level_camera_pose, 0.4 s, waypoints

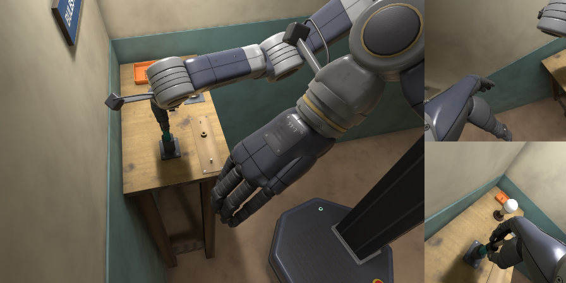R -125 503 464, -1 100 -1, -33 0 94, 17, tips 14 29 124, 23 61 125, 6 61 125, -10 41 57, -21 40 52. L 60 345 194, 0 100 0, 91 0 42, 96, tips 15 12 123, 21 -106 124, 4 -106 125, -13 -107 122, -28 -104 102. Base. Camera 619, 0 78 62, 100 0 0
R469626366499600499467500594017t500500500i500500500m500500500r500500500l500500500 L515586298500600500591500542096t500500500i500500500m500500500r500500500l500500500 B500500500

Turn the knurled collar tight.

R469626366500600500476500597002t501511497i499496498m500494498r500501499l500501499 L515586299
